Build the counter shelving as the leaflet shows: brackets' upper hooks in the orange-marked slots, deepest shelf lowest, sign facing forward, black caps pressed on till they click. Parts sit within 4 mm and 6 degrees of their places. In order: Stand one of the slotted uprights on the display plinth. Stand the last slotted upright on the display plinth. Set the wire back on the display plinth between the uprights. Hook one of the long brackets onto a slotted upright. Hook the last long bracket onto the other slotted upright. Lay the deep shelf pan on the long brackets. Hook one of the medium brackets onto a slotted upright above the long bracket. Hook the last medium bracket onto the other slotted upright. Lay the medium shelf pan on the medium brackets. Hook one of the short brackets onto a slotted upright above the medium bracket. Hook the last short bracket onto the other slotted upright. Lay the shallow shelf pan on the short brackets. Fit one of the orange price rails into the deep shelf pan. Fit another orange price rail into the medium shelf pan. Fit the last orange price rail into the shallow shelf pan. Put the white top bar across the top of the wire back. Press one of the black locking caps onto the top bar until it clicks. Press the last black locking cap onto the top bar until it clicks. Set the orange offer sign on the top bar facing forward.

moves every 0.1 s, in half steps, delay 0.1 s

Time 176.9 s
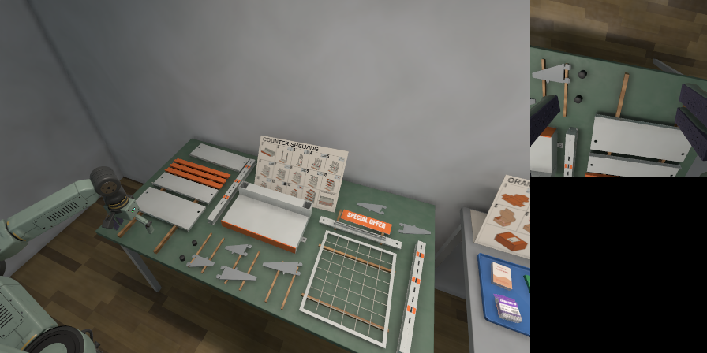C545 R379702392500600500403500523120e314656330

hold
B503502499
B511506495
B522512490
B533517486
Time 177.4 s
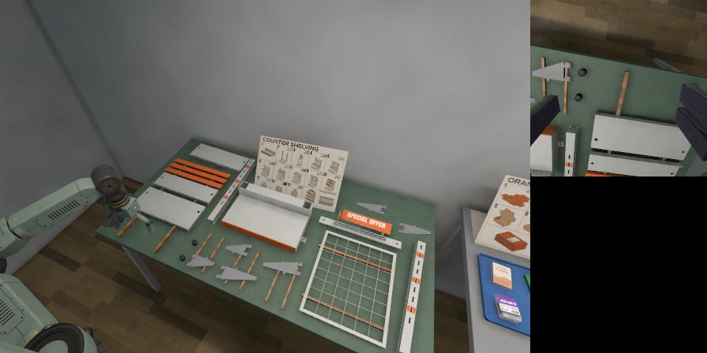C545 R380702396500600500403500525120e314656336

B543522482
B550526479
B555529476
B558530475
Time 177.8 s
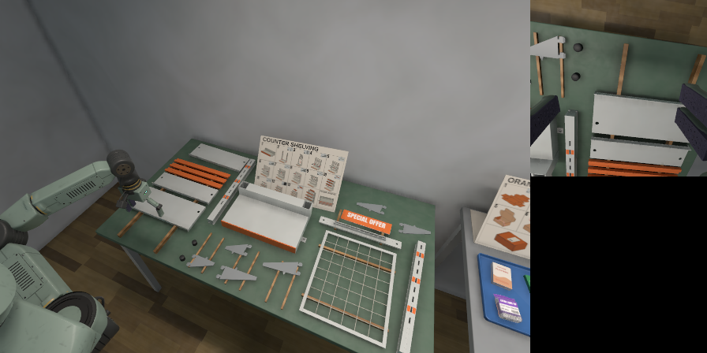C545 R385702417500600500405500530120e316656361

B559530474
B558529475
B555529476
B549526478
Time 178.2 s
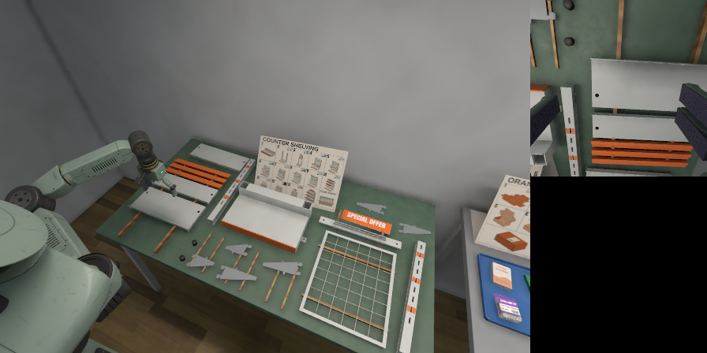C545 R392702443500600500407500537120e319656391

B541521482
B531516487
B520511491
B509505495
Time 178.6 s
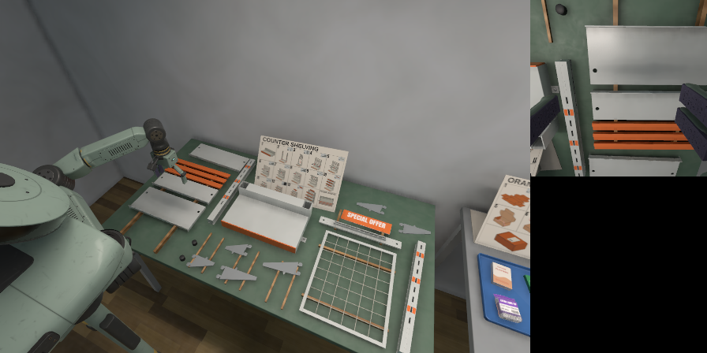C545 R398703457500600500409500541120e323656409

hold
hold
hold
hold
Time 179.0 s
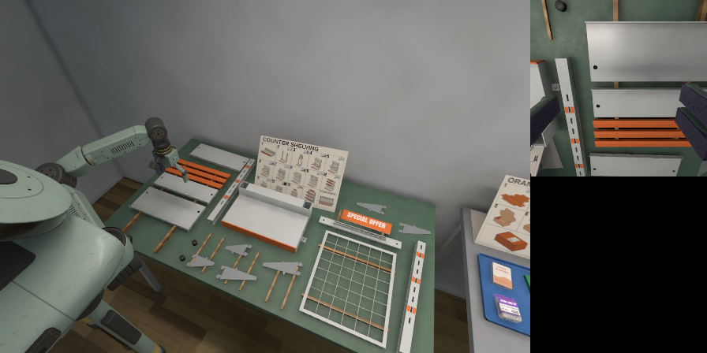C545 R398702457500600500409500541120e323656409

hold
hold
R507504504500490500460
R514510510499478502460
R521516514499468502460
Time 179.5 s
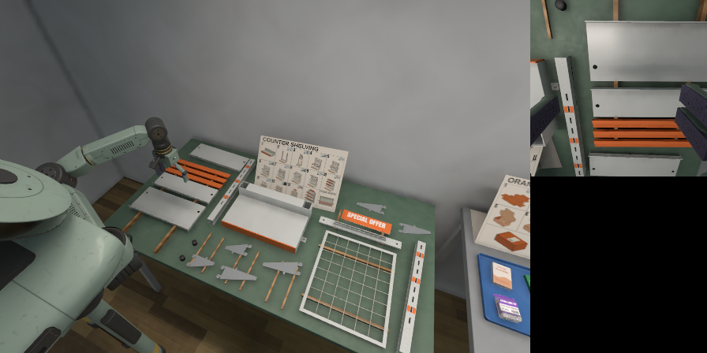C545 R399703458500600500407500537118e324656410

R524518517498460501460
R531522521497450503460e533504532
R538526527499442504460e539514540
R544532529499434504460e543512539
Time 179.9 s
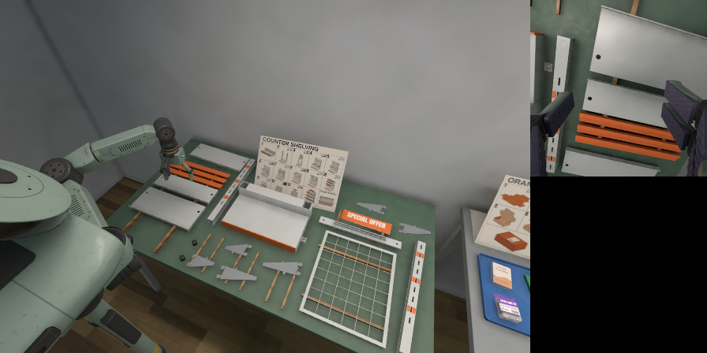C545 R405707462498600498400498506087e331656417

R544532529499432504465
R546530530499430504500
R544530529499430504500e550512537
R543530531500432506500e545526538
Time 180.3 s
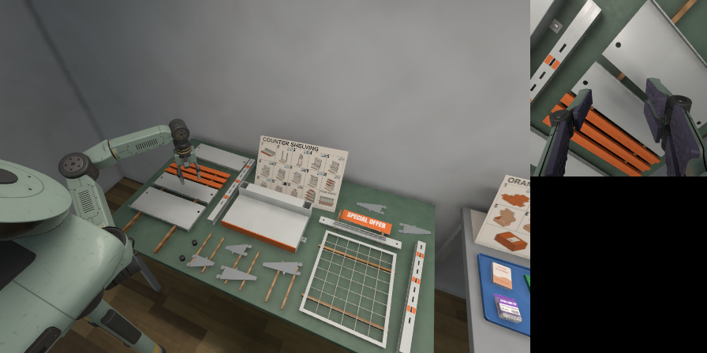C545 R414714468496600495410495457050e341657424

R543532531500430506500
R544532529500432506500
R546532530500430506500
R546530530500432506500
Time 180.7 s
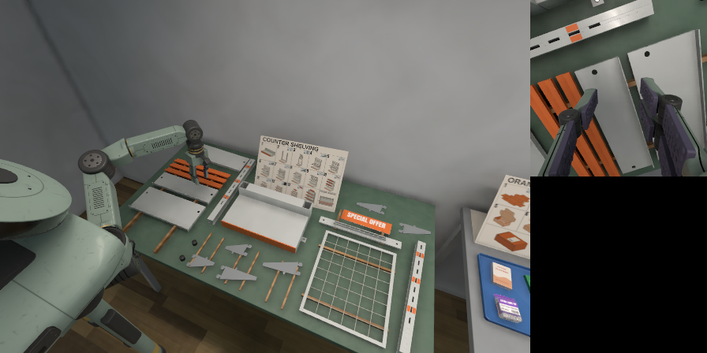C545 R423720474495600492442490419047e353660431

R544532529500432506500
R545532531502430509500
R545530531501430511500
R546530530503432511500
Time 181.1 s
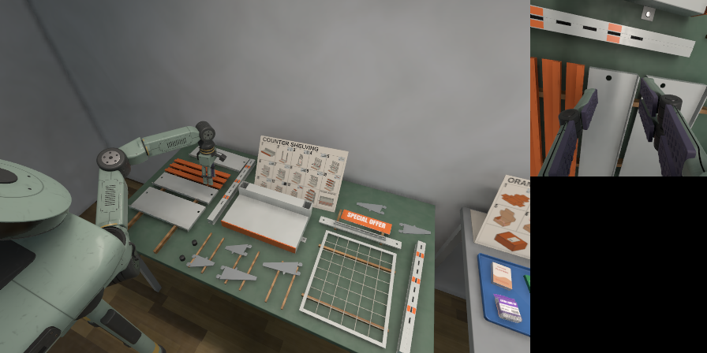C545 R433727481494599488490488401047e366663435

R544532529504432509500
R544532529504432509500
R543532531503430511500
R545530531503432513500
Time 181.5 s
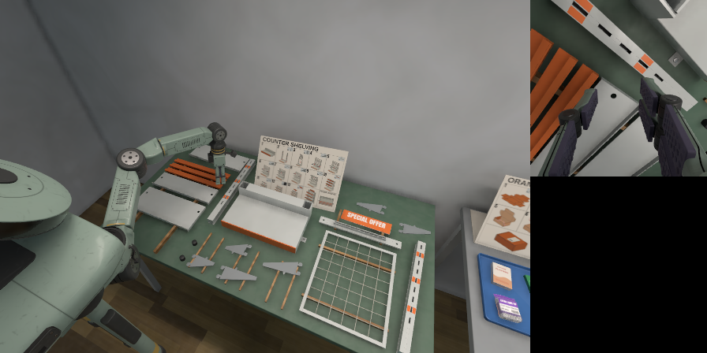C545 R442734487492599486539490409047e380667438

R544530529503434511500
R540528526503440511500e569520497
R535526524502446509500
R528518520502458507500
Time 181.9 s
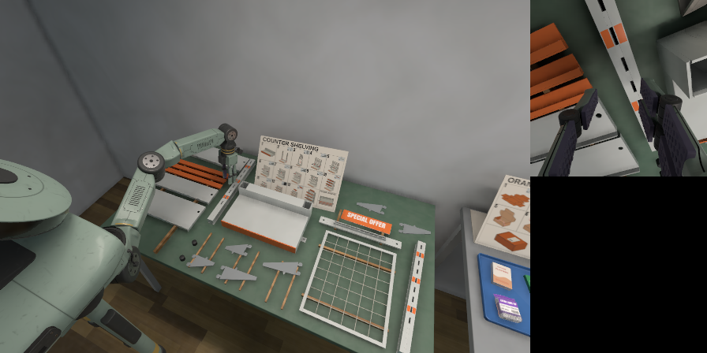C545 R451740493491598482577496436047e396673439

R521514514503468505500
R518512511503474505500
R514510510501478504500
R509506507
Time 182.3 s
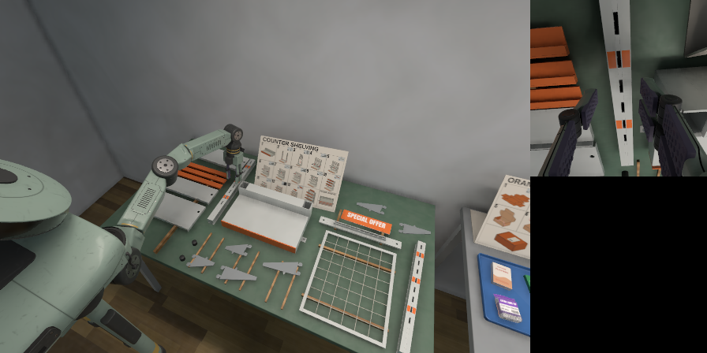C545 R455743496491598481590499456047e404678438

R504502501500496500500
R500500500
hold
R500502500
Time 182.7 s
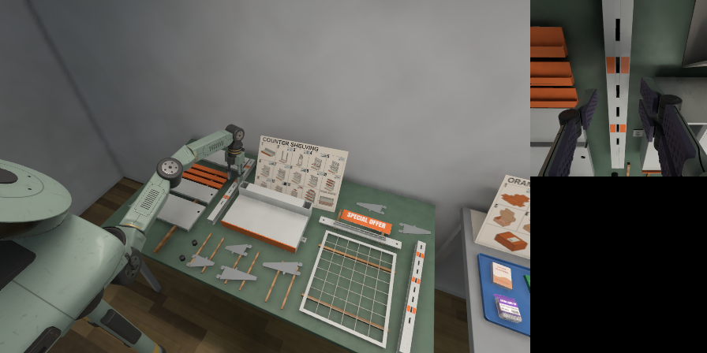C545 R456743496492598481591500459047e405678438

R499520502
R501538502502500501500
R501546502
R502544501
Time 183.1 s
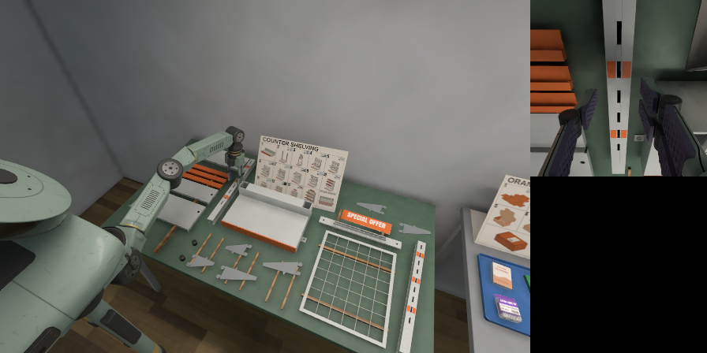C545 R456749497492598481591500459047e405681438

R499536502
R500528500
R500516500
hold
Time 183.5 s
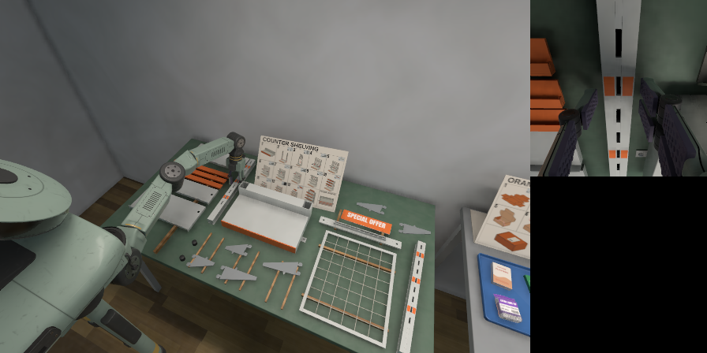C545 R456756497492598481591500459047e405684438

hold
R500498500500500500469
hold
R500500500
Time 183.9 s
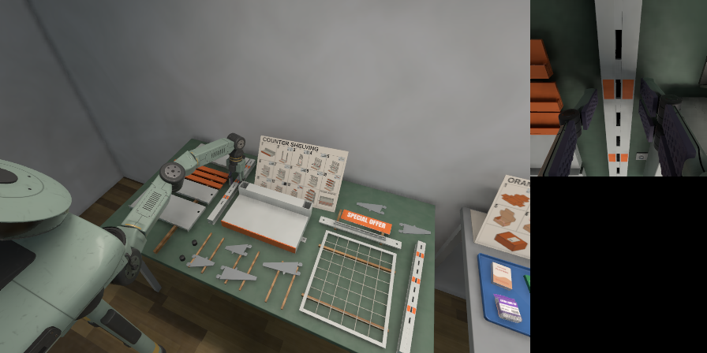C545 R456756497492598481591500459044e405684438

hold
hold
hold
hold
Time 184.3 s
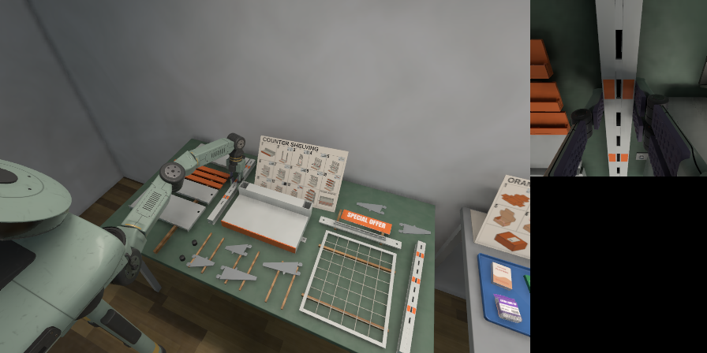C545 R456756497492598481591500459030e405684438

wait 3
R500498500
R500486500
R500472500
R500452500
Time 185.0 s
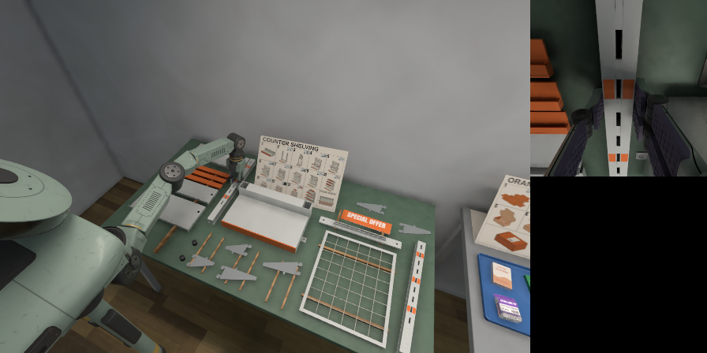C545 R456754497492598482591500459030e405683438

R500440500
R500448500
R501462498
R501480498
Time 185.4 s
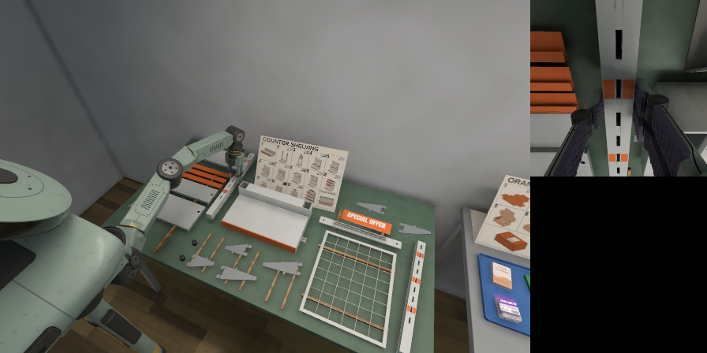C545 R456744497492598482591500459030e405678438

hold
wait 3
R498496499
R499496498
hold
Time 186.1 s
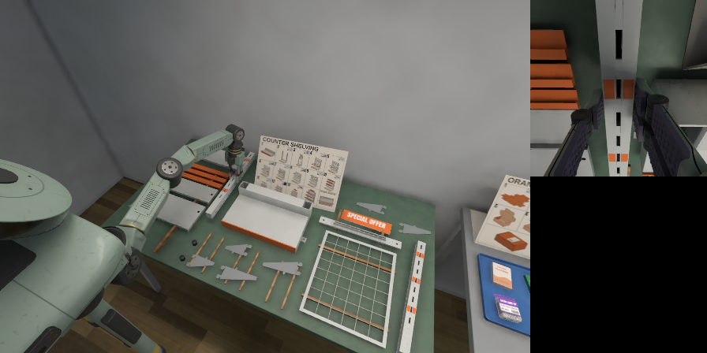C545 R456743497492598482591500459030e405678438

hold
hold
R490476485494502498500
R480454469491502495500
R472428453491500489500
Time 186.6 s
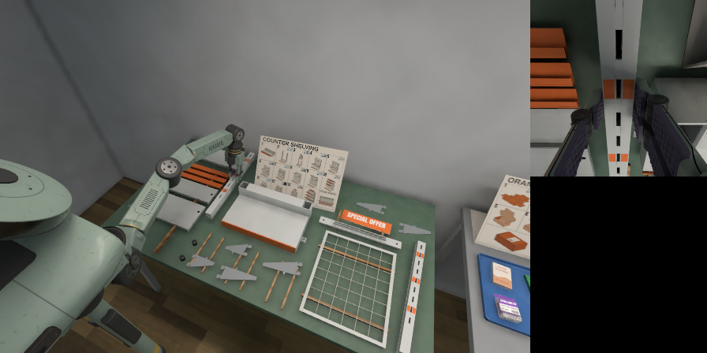C545 R455741495492598480591499458030e399675438

R471410440490500483500
R478396431492502477500e394428487
R492390431495502474500
R513384431505502468500e400460478
